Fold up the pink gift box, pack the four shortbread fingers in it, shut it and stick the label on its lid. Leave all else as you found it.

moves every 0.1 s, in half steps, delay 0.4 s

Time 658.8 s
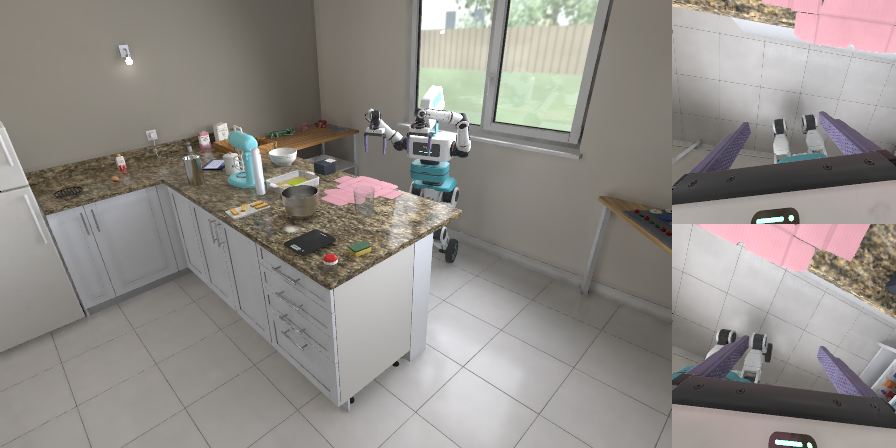C527 R559715947500600500414500552128e558663999 L626703890500600500414501551128e697656905

hold
R500496500 L500496500
R500488500e500488500 L500488500e500488500
R500476500e500474500 L500476500e500474500
R500464500e500464500 L500464500e500462500
R500456500e501458498 L500454500e499460502
R500450500e503456499 L500450500e496458502
R500454500e501458498 L500454500e497460501
R500458500e500460500 L500460500e500460500
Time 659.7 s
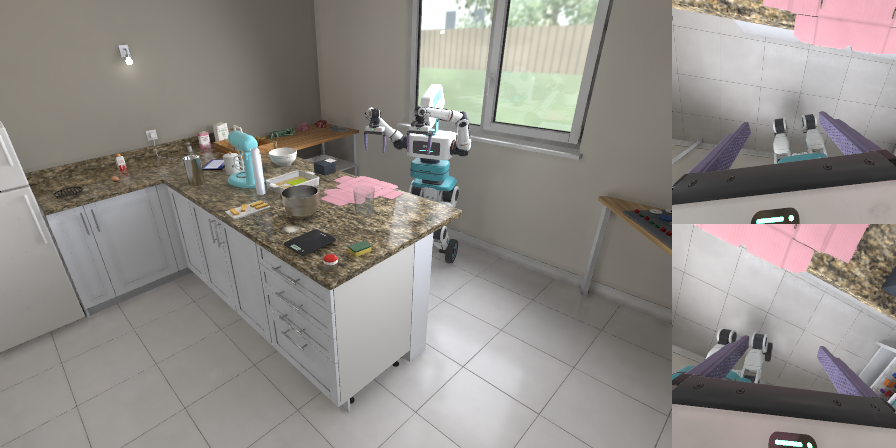C527 R559709947500600500414500552128e559658999 L626698890500600500414501551128e697651905

R500462500e500460500 L500462500e501460498
R500460500e500460500 L500460500e500460500
R500458500e500460500 L500458500e500460500
R500458500e500458500 L500458500e500460500
R500460500e500458500 L500460500e500458500
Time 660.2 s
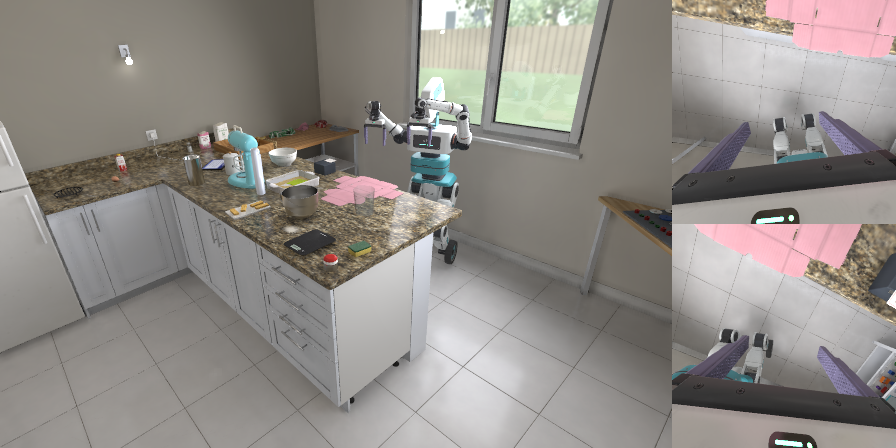C527 R559697947500600500414500552128e559647999 L626686890500600500414501551128e696640906

R500460500e500458500 L500460500e500458500
R500462500e499460502 L500460500e501458498
R500460500e499460502 L500460500e501458498
R500458500e500458500 L500460500e500458500
R500458500e500458500 L500458500e500458500
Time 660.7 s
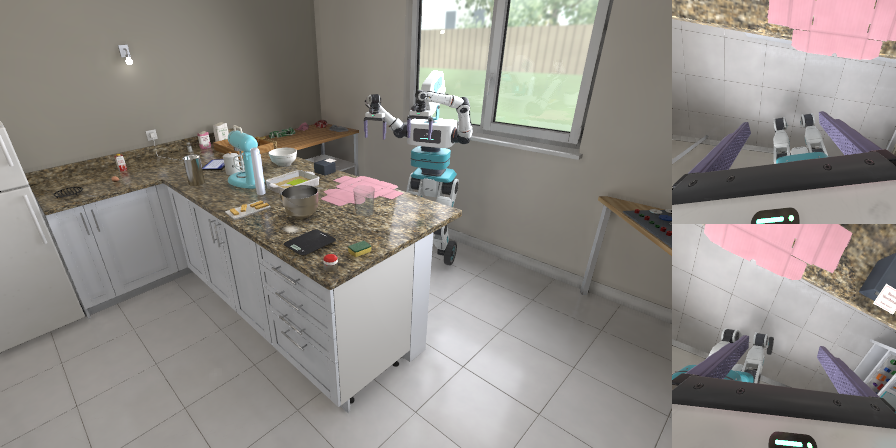C527 R559686947500600500414500552128e559635999 L626674890500600500414501551128e696628906

R500462500e500458500 L500460500e500458500
R500468500e496462502 L500468500e504458498
R500480500e496472502 L500480500e504468498
R500492500
hold
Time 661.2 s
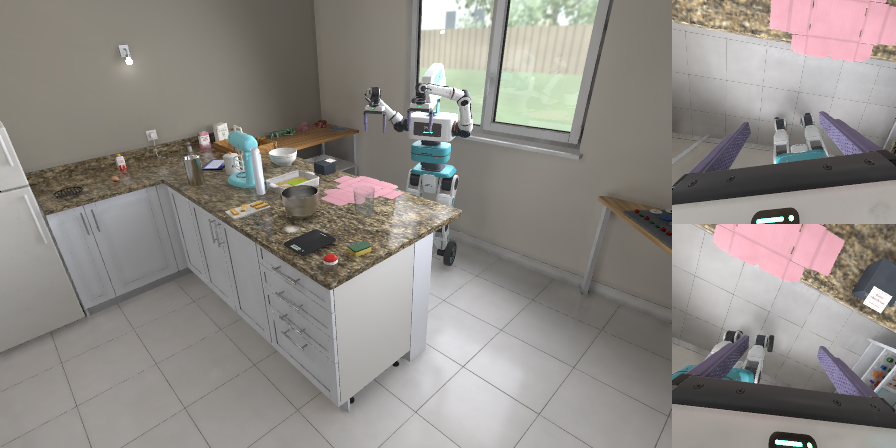C527 R559674947500600500414500552128e559624999 L626663890500600500414501551128e696617906

hold
hold
hold
B501500499
B507500495
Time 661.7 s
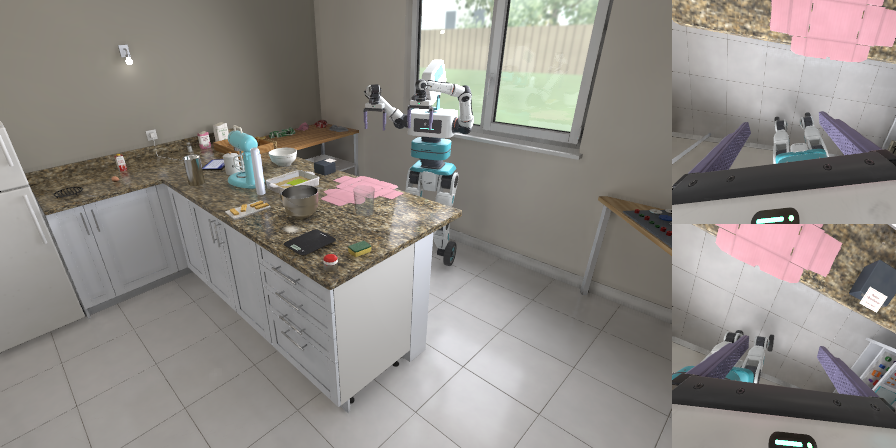C527 R559672947500600500414500552128e558620999 L626661890500600500414501551128e697613905

B519500486
B533499475
B545499466
R494502499 L495502497 B554498459
B559498455
B561497453
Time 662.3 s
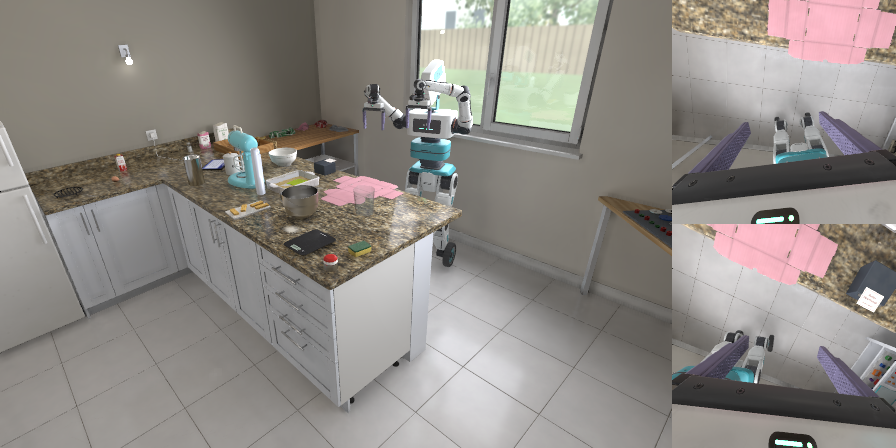C527 R554671945500600500417500555128e556620999 L618660886500600499416500555128e689613898

B560497454
B555498458
R502500501 B547498464
B537499471
B525499481
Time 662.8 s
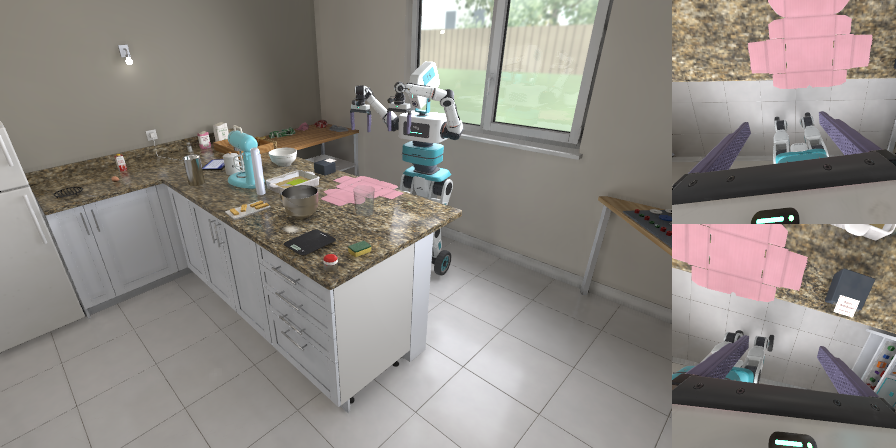C527 R529672940500600500427500568128e544620999 L583660870500600500427501568128e655613871

B511500491
R504498500 L504498500
hold
hold
hold
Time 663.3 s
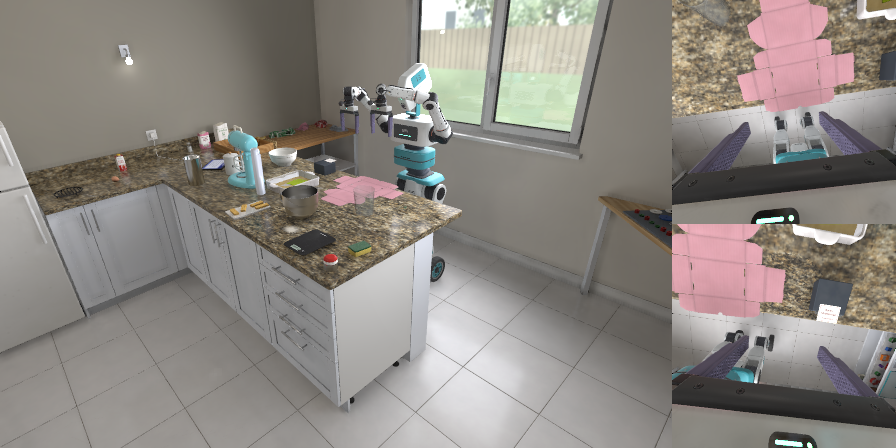C527 R514672938500600500434500575128e536620999 L561661864501600500433501575128e634613858

hold
hold
hold
R499500502
R494500506499502502500
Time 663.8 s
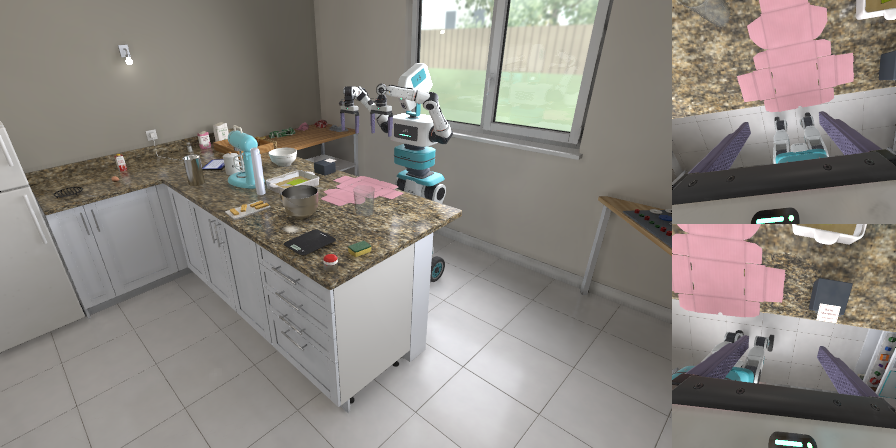C527 R515672939500600500434500575128e537620999 L562660864500600499433501575128e634613858

R487500513498506503500
R481498524497510505500
R474498531497512505500e511506528
R469500540496514507500e515506533
R466502545495516509500e513514541
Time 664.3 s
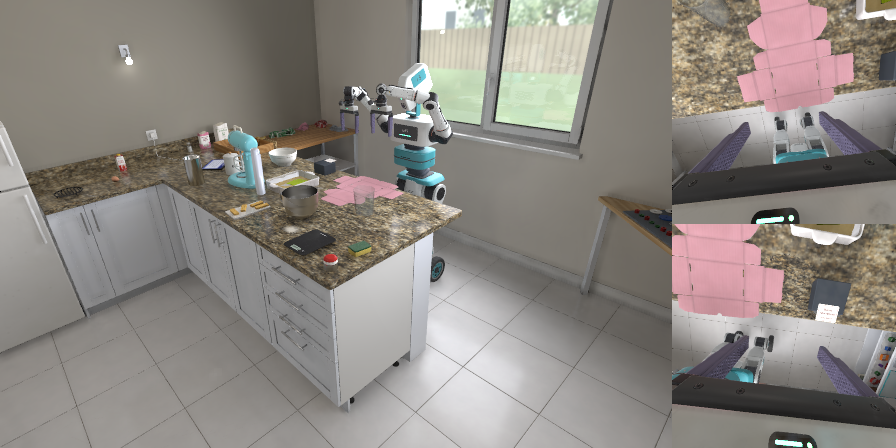C527 R514672940499600499435500576128e537621999 L562660864500600500433501575128e634613858

R462504552495518509500e512520545
R460508558495520509500e513526548
R460514562492522509500e513532552
R460520562492522509500e513538555
R462526559491520506500e511544551
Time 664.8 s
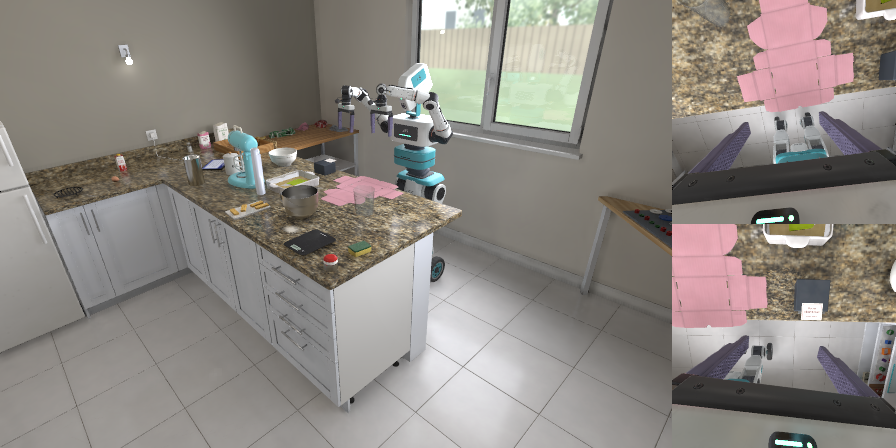C527 R505672951492600495447500585128e540625999 L562660864500600500433500575128e634613858

R463534553491520506500e509552547
R466540547491518506500e505560545
R470546538490516505500e499566539
R472550523491512504500e495566532
R474554508491508504500e489568522
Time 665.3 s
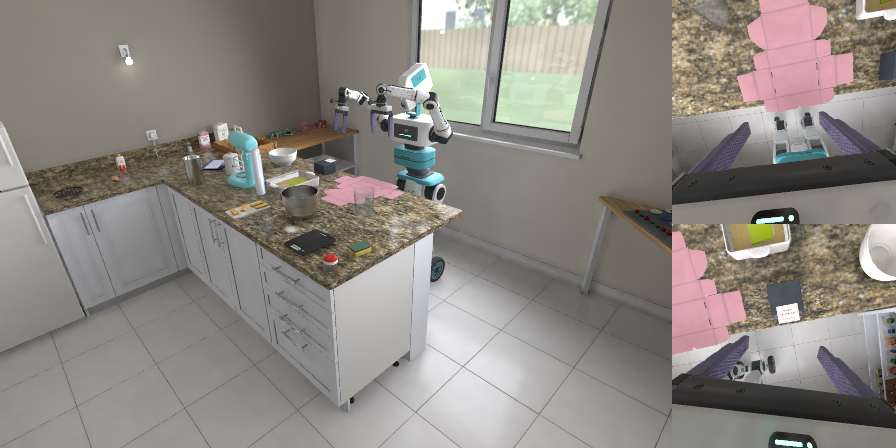C527 R494680968483598488466505594128e543637999 L562661864500600500433500575128e634613858

R478554494490506505500e486572515
R481552477491502506500e477568503
R485546460491498506500e470564491
R488542446492494509500e465562484
R491532434491492511500e462554477
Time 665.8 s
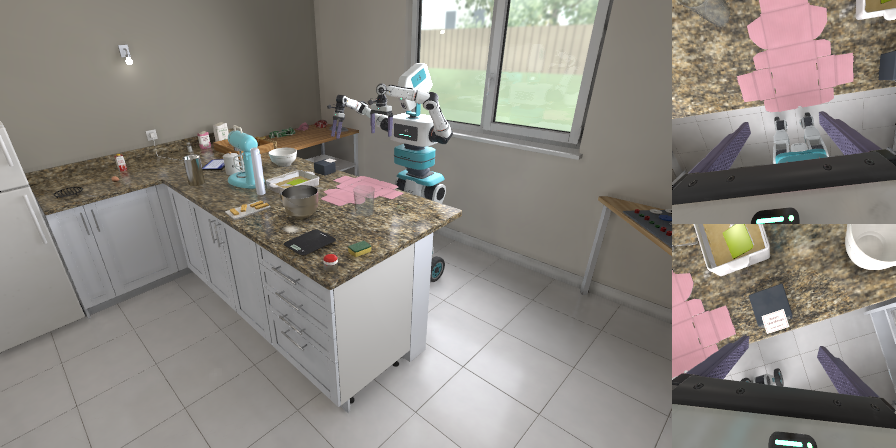C527 R487692972478596481474513596128e540656999 L562661864500600500433500575128e634613858

R496522422493488512500e461548467
R500512416493486515500e458538461 Le499498502
R502504412494486517500e458526458
R506492413496484518500e460516454
R511488413496482518500e463508454
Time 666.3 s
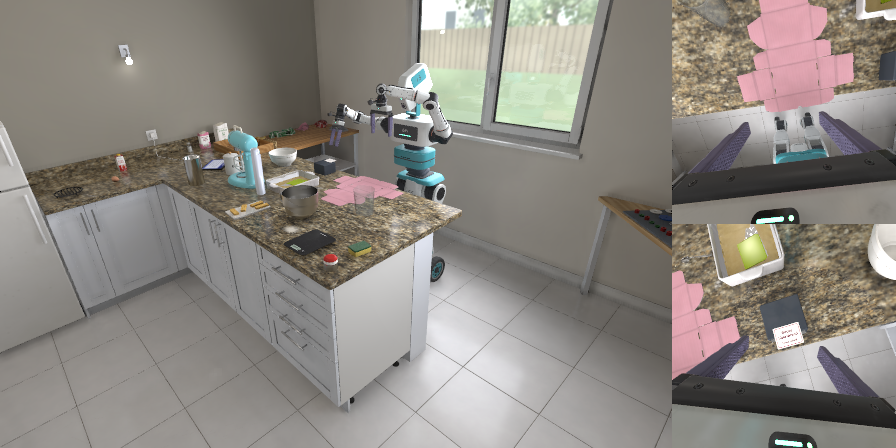C527 R484702956471591472466518592128e531672999 L562660865500600499433501575128e634613858

R513480417496482521500e468500457
R515476422496484521500e470494456
R518474429496484521500e474488458
R518474436497486520500e476486462
R518474443498488518500e482484464 Le500500500
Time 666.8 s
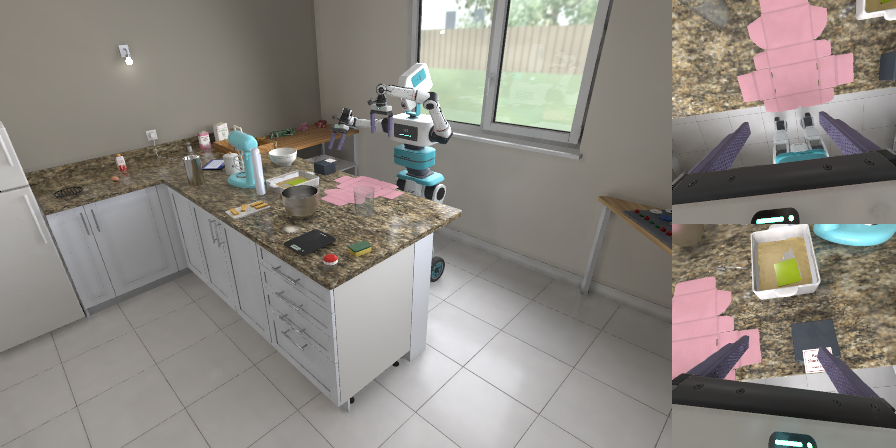C527 R486701933461584463450514585128e521676999 L562660864500600499433501575128e634613858

R517476452498488518500e487482471
R517478461498490515500e490486478
R514480469497492512500e493486477
R510486476499494509500e494486482
R509490482500494507500e496492488
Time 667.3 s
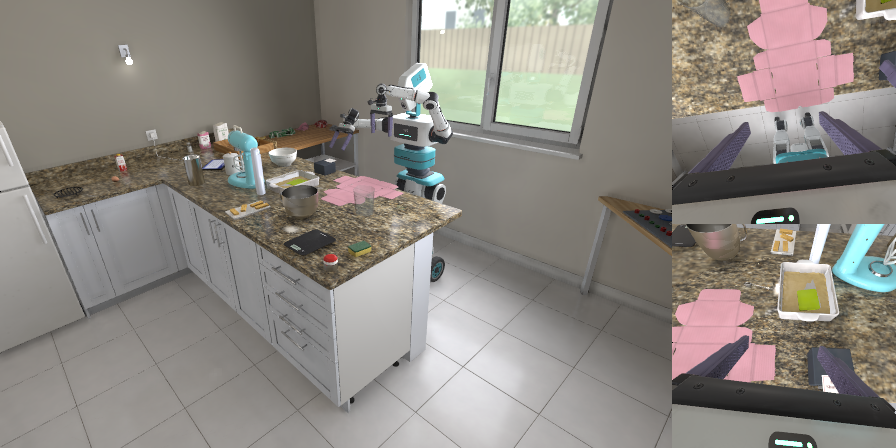C527 R491694916451575456438505578128e515672999 L562660864500600499433501575128e634613858

R503494490e499494495
hold
R500500500
hold
hold
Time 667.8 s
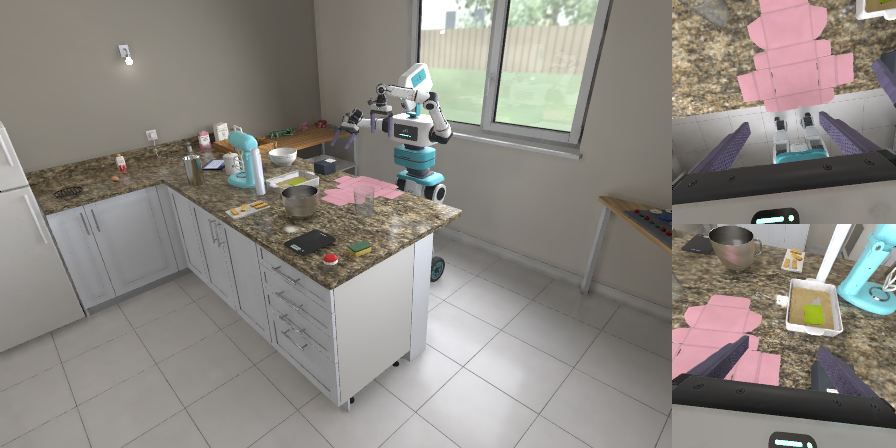C527 R494690910447571453433500574128e513669999 L562660864500600499433501575128e634613858

hold
R524534510515500483460 L525550482500498500460
R549566520530498467460 L552600464502498501460
R562576521536496461460 L564620452502498501460e572530413
R563574524537498459460 L562618456502498501500
R559574526537498459460 L559616461
R557574525536498461472 L562616460500498500460
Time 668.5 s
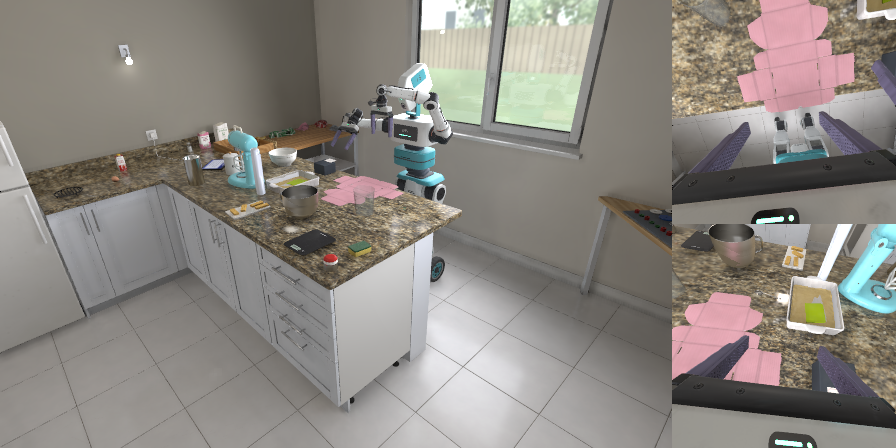C527 R499697912457581461433500574122e512669999 L568671861500600500433500574128e641614851

R554574523531498465500 L563618459500498500470e553540455
R545576518525498471500 L560618459503498499500e548552452
R528580512517498480500 L551620466e537568447
R513580506508500491500 L540624473500498500500e524580449
R503570502502500497500 L524618484e505572461
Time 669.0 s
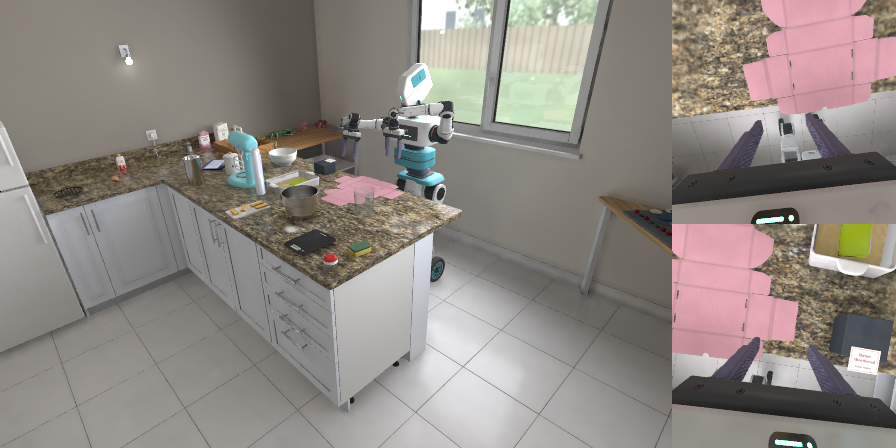C527 R513715918488599488431501573069e510672996 L583700850499600500432499573062e658626833

R500554500 L508600495e490566470
R500530500 L500558500e489542484
L500520500
R500498500
hold
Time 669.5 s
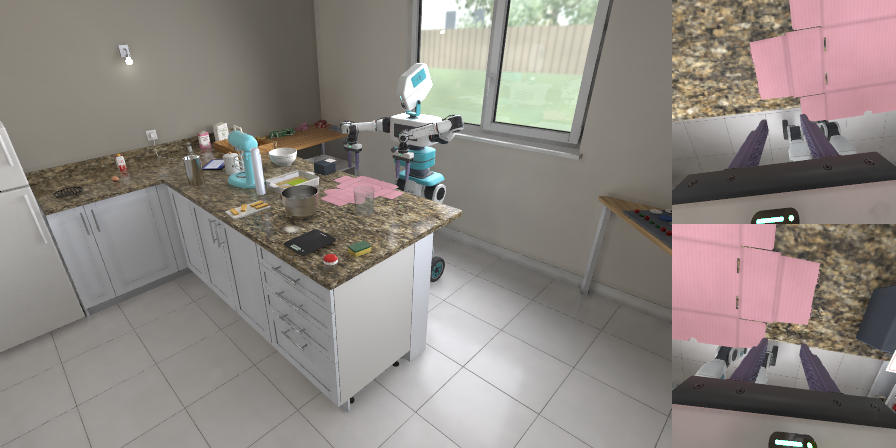C527 R519735920501600499431502572060e510679995 L593733843499600502431498572060e663645821

R498502499 L498502499
R493518496 L494516494
R491534492 L491532492
R495538492 L491538495
R500534496 L495534501
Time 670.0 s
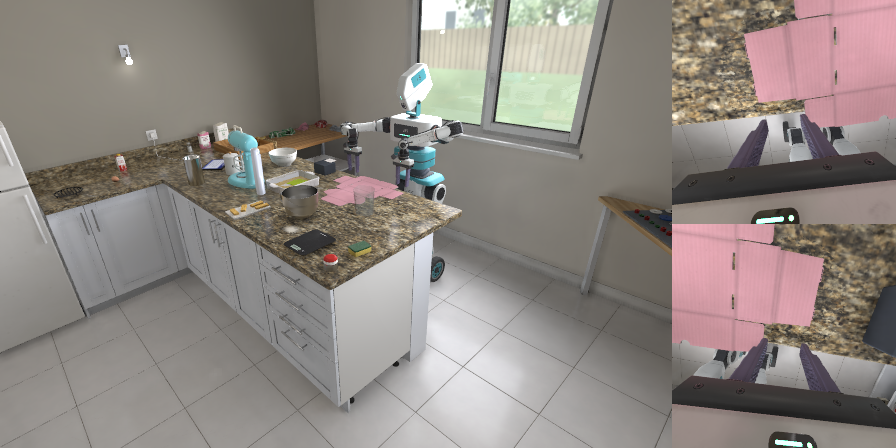C527 R519738920501600498431502572060e510680996 L593738843499600501431498572060e662647821

R502522497 L498522503
R502512497 L498512503
R506506494 L494508506
R509506489 L489508510
R511506490
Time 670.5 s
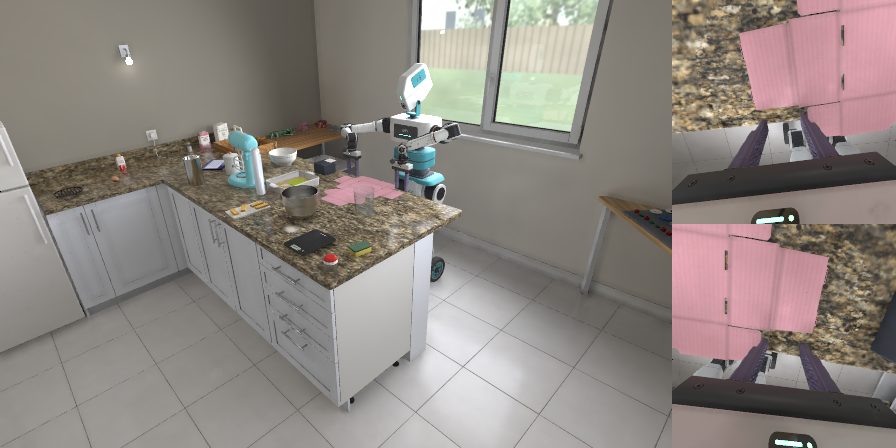C527 R518746919501600498431502572060e510683994 L592746842499600501431498572060e658650820

R507504493 L492504509
R506494494 L492496509
R506484494 L492484509
R511468490 L488468512
R517458484 L485456517e500478507
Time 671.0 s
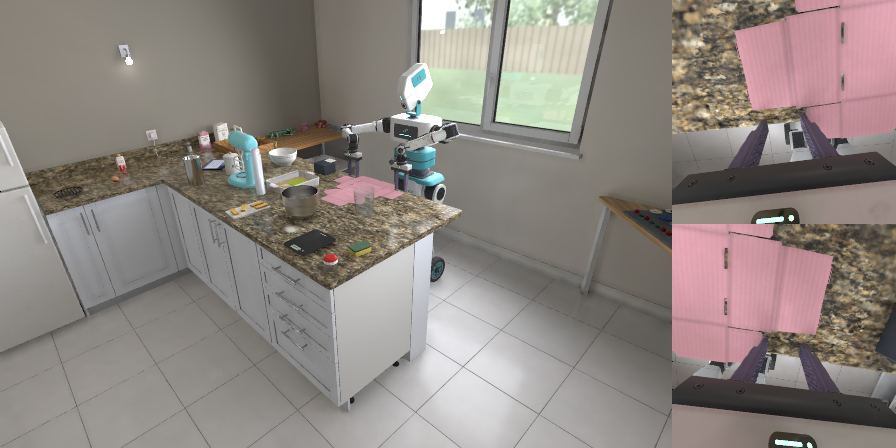C527 R519746918500600499431501572058e510683993 L591746843500600500431500572060e656650820

R525454475 L477454523e488474512
R532456466 L469454532
R543466456 L458464542
R549478450 L451478550
R550498449 L450496551
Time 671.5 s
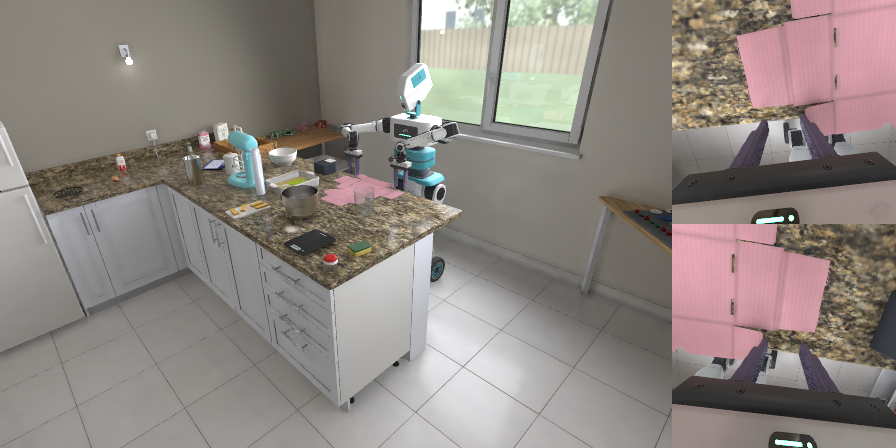C527 R520739917500600499431500572058e509680990 L590739845500600500431500572058e656646822

R547508449 L453506551e437492523
R544522454500500500500 L457518547
R538532460 L463530538
R527542472 L474542527
R514544485 L485546517
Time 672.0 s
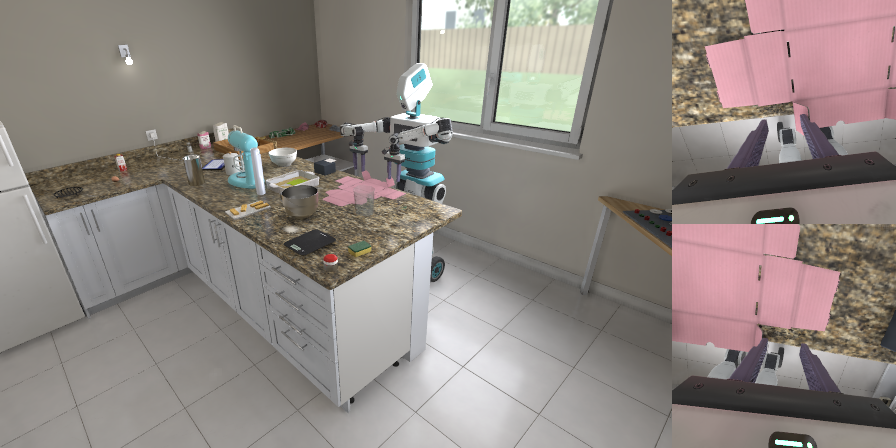C527 R531733905501600498431502572060e509679975 L578733856499600501431499572060e642643826

R504538498 L497538505
R496526502 L502526497
R498514503 L503514495
R498500503 L502500497
R491474511 L510474492e517482499
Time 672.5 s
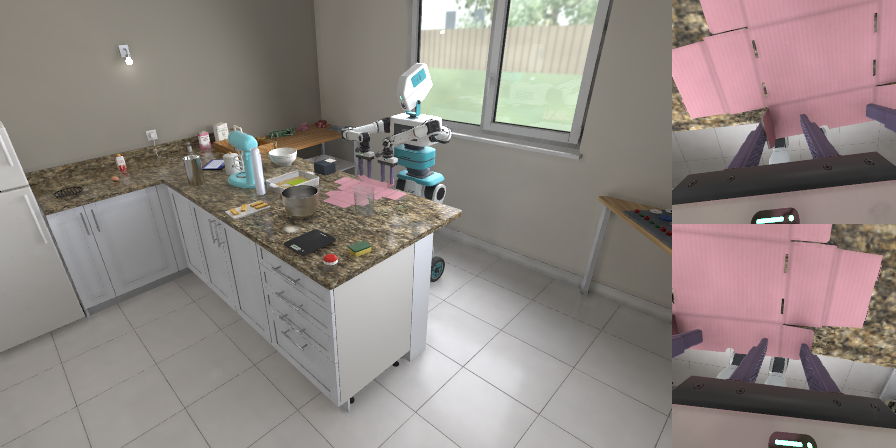C527 R538743898501600499431501572060e511684968 L571742864499600501431499572061e632647829

R481452519 L519452481e535472496
R472448530 L528450470
R458458538 L536458456
R426472537 L534470425
R396482528 L522482394
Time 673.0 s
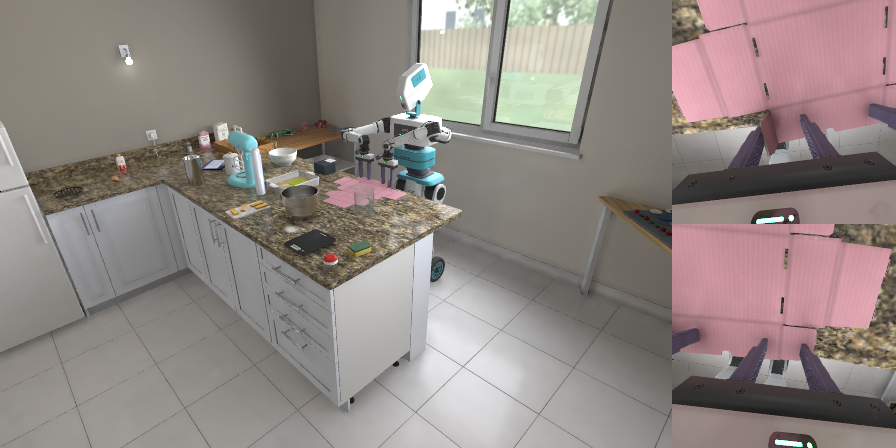C527 R536741899501600498431502572060e510682971 L573741862499600501431498572060e637645828

R381494495e498486511 L491498380e524516487
R379506461 L456508380
R381514442 L434514385
R388518434 L430518392
R406522431 L429522410e428536515
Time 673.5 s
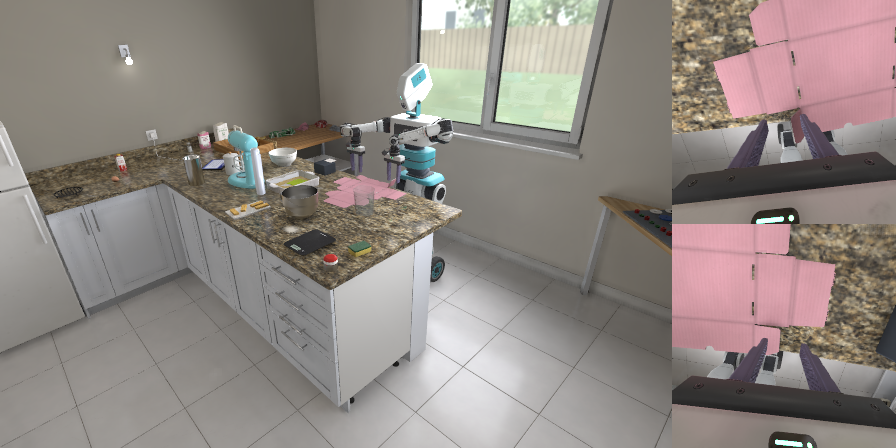C527 R517732907501600498431502572060e509678981 L580732842498600502431498572060e651646823

R422526429 L426528425e418540523
R441524443 L440524445e430536523
R471514471 L467512473
R494504491 L489502495
hold
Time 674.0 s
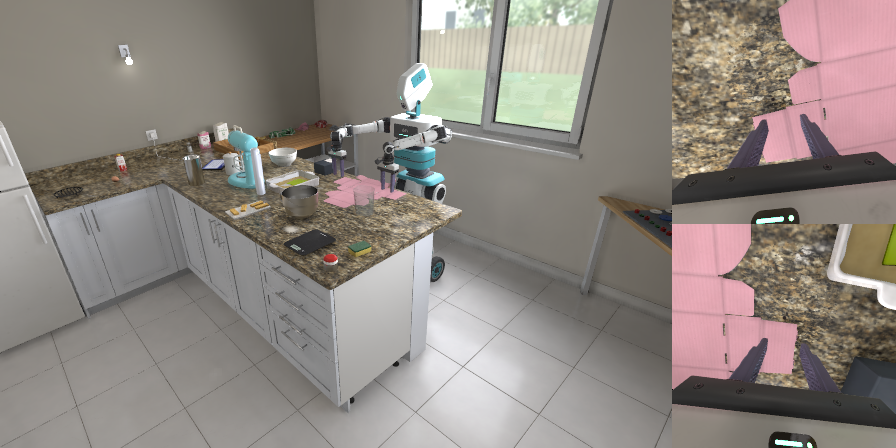C527 R488737892502600499431502572060e512677960 L563737814499600502431498572060e634656825

hold
hold
hold
R501500498
hold
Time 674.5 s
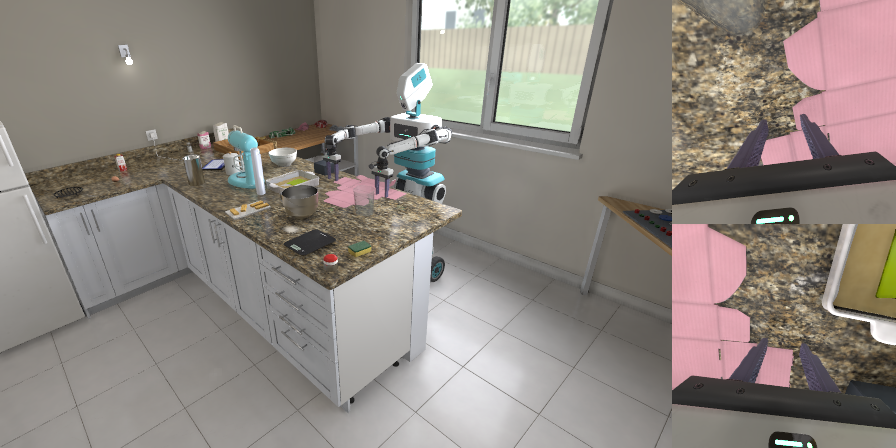C527 R483739886501600499431502572060e514677955 L557739809499600502431498572060e629659827

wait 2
R503508469500494500500 L520508486500494500500
R503516441500488500500 L534516474500488500500
R505520454500490500500 L528522477500490500500
R502520482 L510524495
R497524501 L497520505
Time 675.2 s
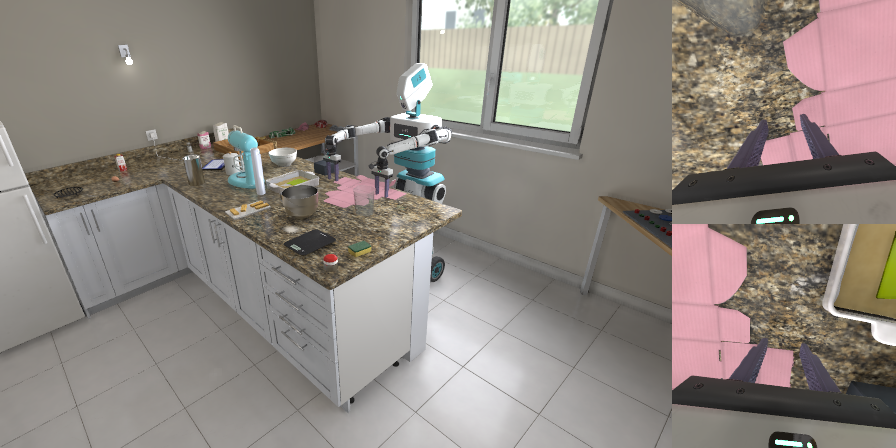C527 R483739885501600498431502572060e515677952 L557739808499600501430498572060e631659826

R500522500 L495518504
R504516498 L498516499
R505510496 L499510502
R506506494 L494508506
R511506490 L490508508
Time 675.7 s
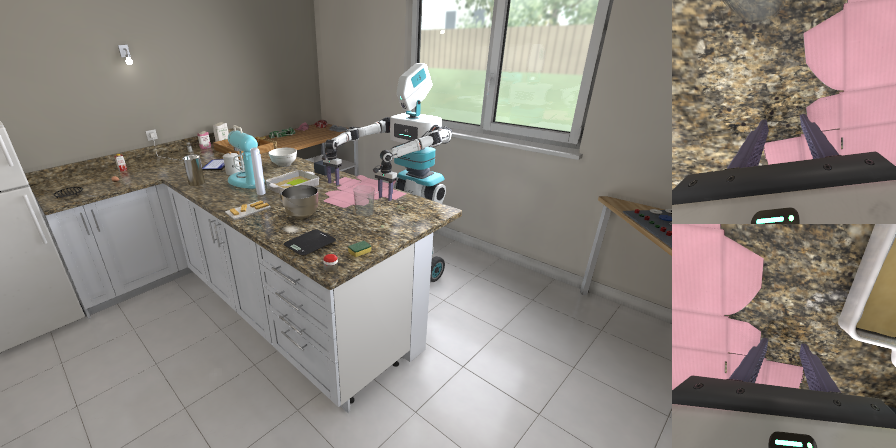C527 R483745878501600498427502568060e519679944 L562745806499600501426498568060e633661824

R511506490 L489508510
R507504493 L492506509
R507496493 L492496509
R508484491 L492484509
R512466488 L488468512
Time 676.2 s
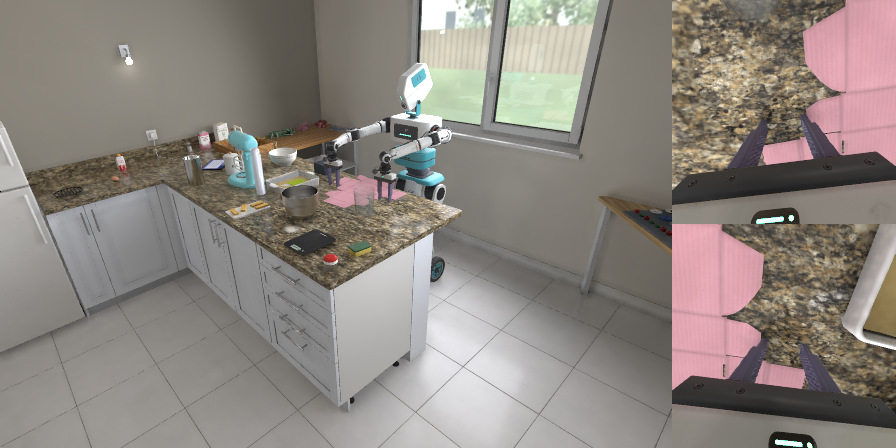C527 R484746877500600499427500568060e520679943 L561746806500600500426500568061e632662825

R517456484 L483458516e495476509
R525454478 L475454525
R533456469 L466454533
R544464459 L455464543
R552478452 L449478549
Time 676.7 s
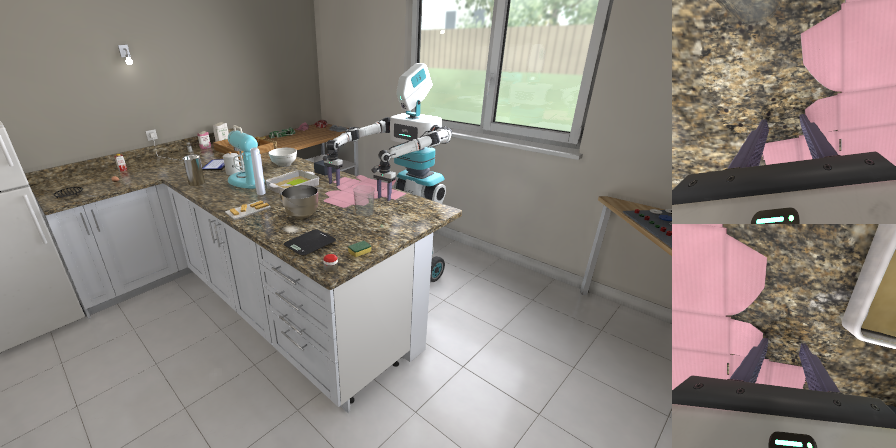C527 R485742876500600499427501568059e520677943 L560742806500600500426500567059e631659826

R552494450 L448496550
R550506453 L448510550
R545518457500500500500 L453522546e455512531
R538532465 L459532536
R527542474 L471540524
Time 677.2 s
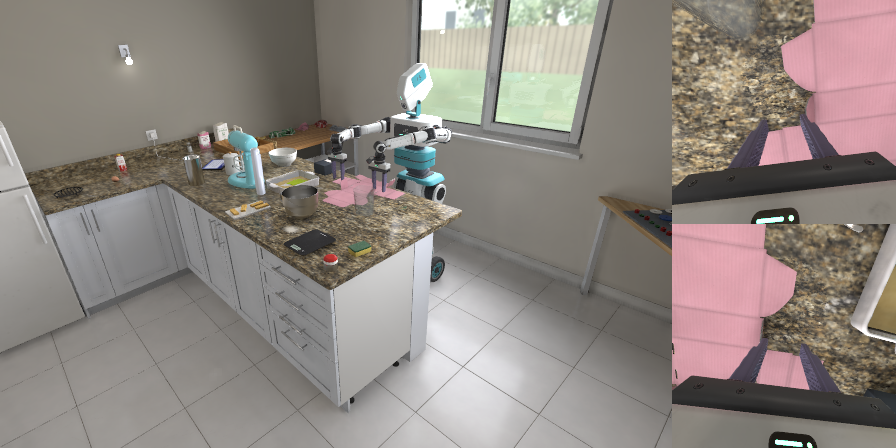C527 R495733867501600499427502568060e525672935 L551732815499600501426499568060e623656831

R515546483 L483546516
R503540495 L495538504
R497530501 L501528498
R495516504 L503514499
R495502504 L502500497
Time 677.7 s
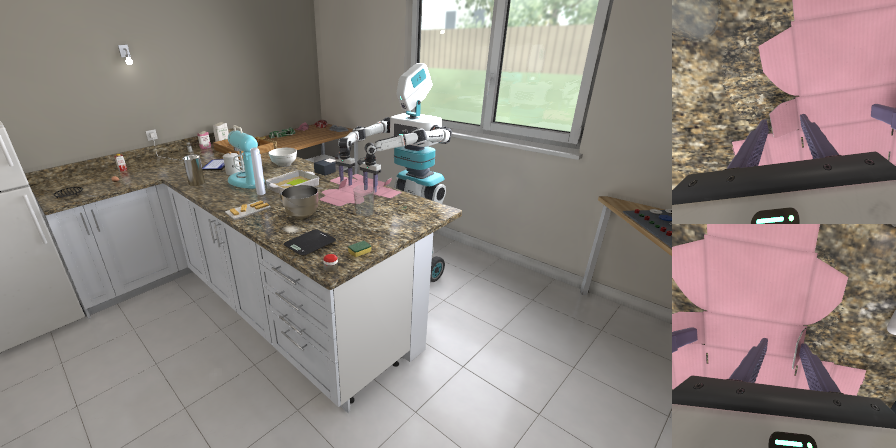C527 R505740858501600499427501568060e531676928 L540740825499600501426499568060e614662837

R489476510 L509474489
R480454518 L519452481
R471448529 L531448472e532462482
R462454535 L541456464
R456460541 L544460459
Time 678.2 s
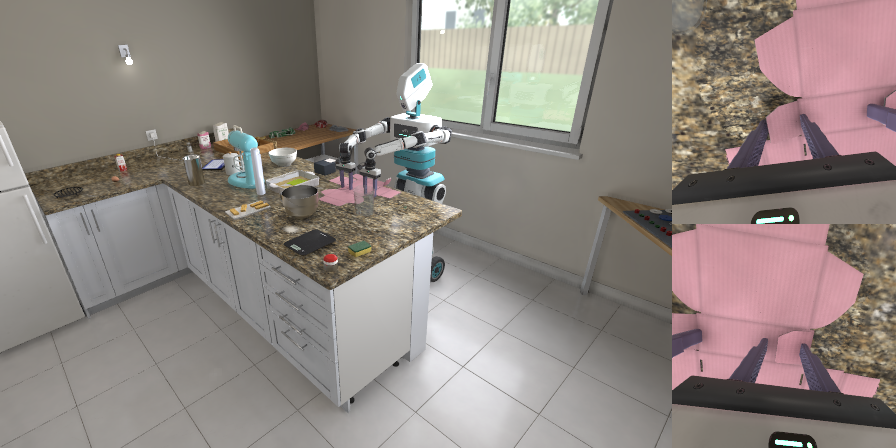C527 R505744858501600499427501568060e530677929 L541744825499600501426498568060e615663836

R459462545 L547464461
R487476553 L554478488
R517490560 L557492521
R533498565 L559496538e562470479
R539502578 L567498548e567468482
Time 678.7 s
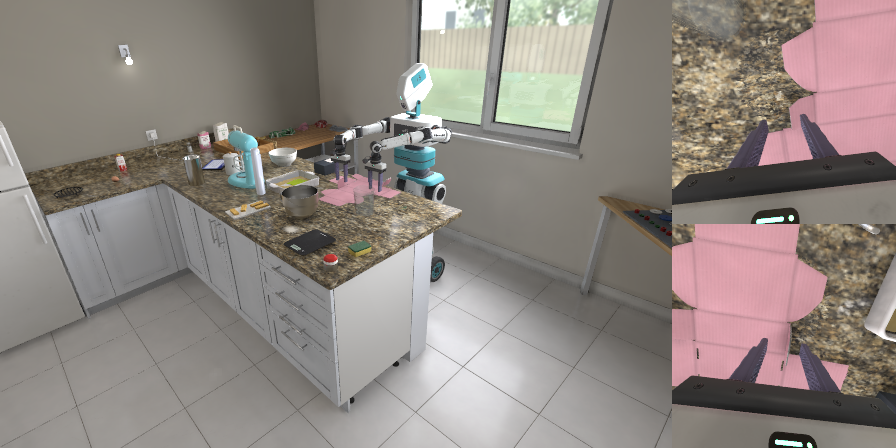C527 R495732867501600499427502568060e523671938 L550731816498600501426498568060e626655830

R546508594 L580502561e577474481
R549514605 L588504570e578480484
R552516607 L588504575e573484488
R556522604 L583506579e562486494
R558526596 L579508581e550488498
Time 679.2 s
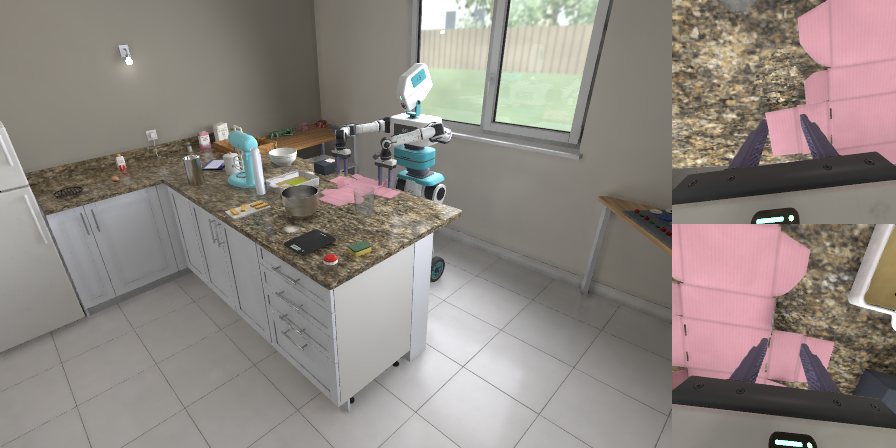C527 R501730885500600498427501568060e511675963 L567729823498600500426498568060e645647824

R545522565 L555506559
R521510527 L522504525
hold
hold
R493504507 L457506486501502498500
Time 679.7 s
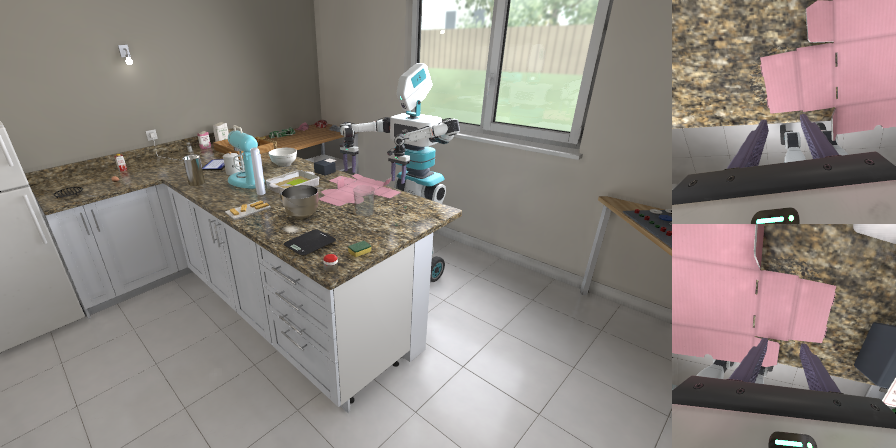C527 R515735913500600498427501568060e509679989 L590731844498600500426498568060e661643822

R485508517 L415514474
R478512521 L393520479
R479510520 L393522495e396514525
R483508520500502500500 L396526514
R484512518 L399532527497500501500
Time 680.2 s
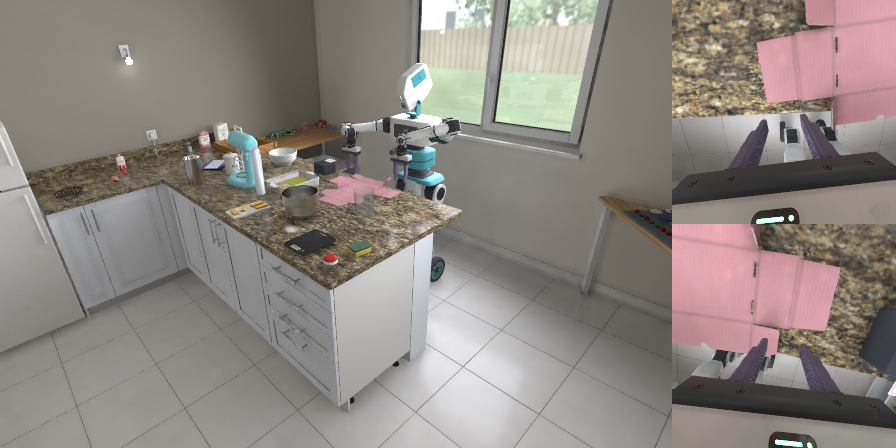C527 R515736915501600499427502568060e509679991 L585732843499600501427498568060e652645823

R489520510 L412538537
R496526502 L429540543
R500528500 L456536534
R503526499 L479530520499500502500e473512517
R505516496 L491522506
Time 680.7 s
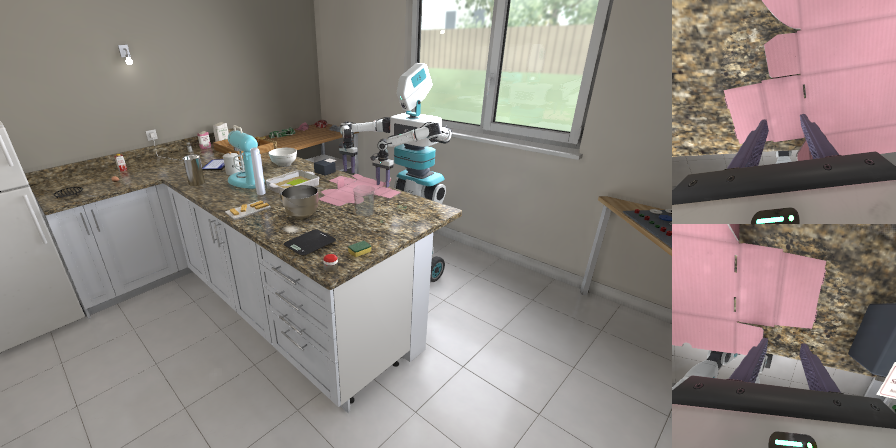C527 R510739920501600499427502569060e510680996 L557739845501600501427500568060e625652831

R507504493 L496522502
R507490488
R510476487
R516466482
R523464474
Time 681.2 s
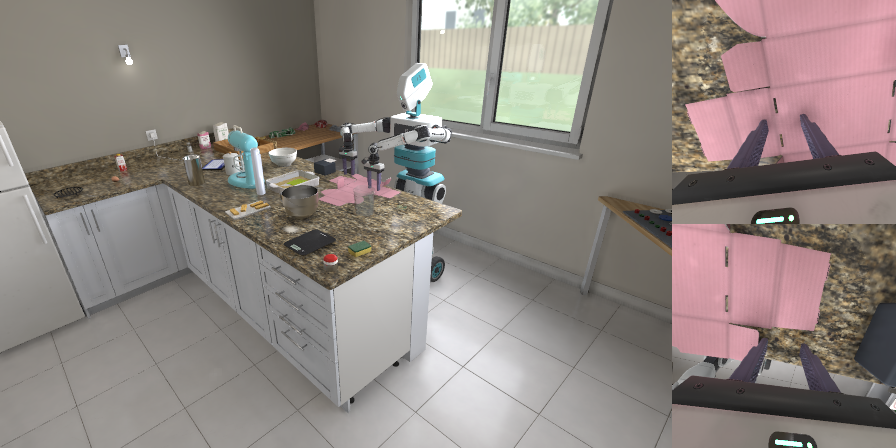C527 R511745920501600499427502569060e510682996 L549745851500600499427500568060e619655835

R534468464
R540474457
R546484451
R549496450
R544512454
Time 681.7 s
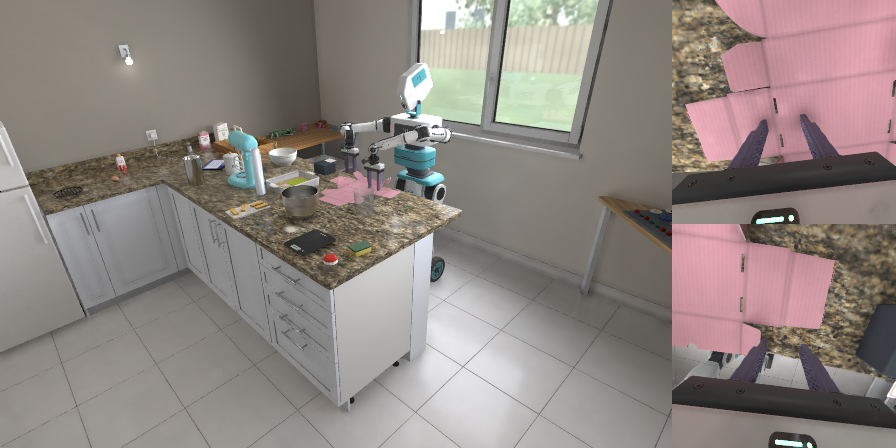C527 R515737916501600499427501569059e509679990 L549745851500600499427500568060e619655835

R539528458
R529540468
R518546478
R506540490
R499530497
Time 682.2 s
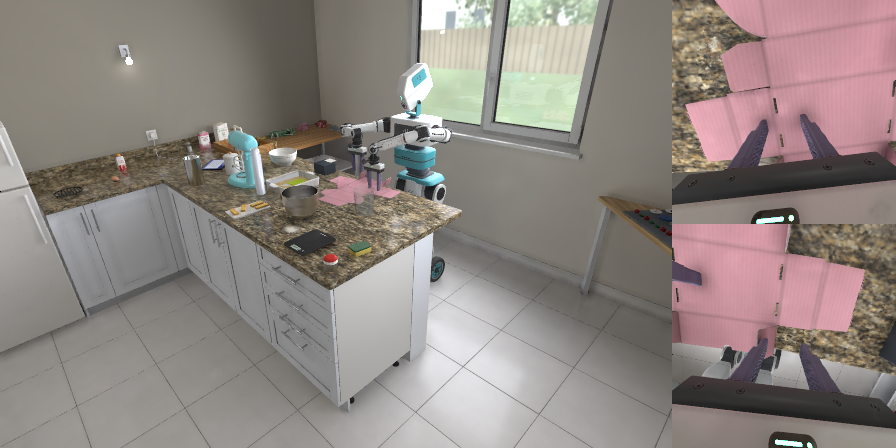C527 R528736904500600499427501569060e509680975 L549745851500600500427500568060e618655835

R495518501
R493508503
R485486509
R476462520
R464452532
